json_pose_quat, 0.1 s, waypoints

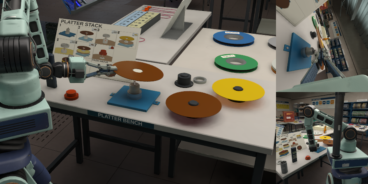R 444 246 146, 98 -15 -12, 12 -2 99, 1. Base. Camera -92 -1097 768, 39 80 -45, 90 -44 1
{"arm": {"position": [0.444, 0.246, 0.146], "rotation": [0.501, 0.568, 0.487, 0.435], "gripper": 0.001}, "base": [0.000, 0.000, 0.000]}

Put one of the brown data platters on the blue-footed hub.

{"arm": {"position": [0.426, 0.234, 0.127], "rotation": [0.503, 0.562, 0.488, 0.438], "gripper": 0.000}}
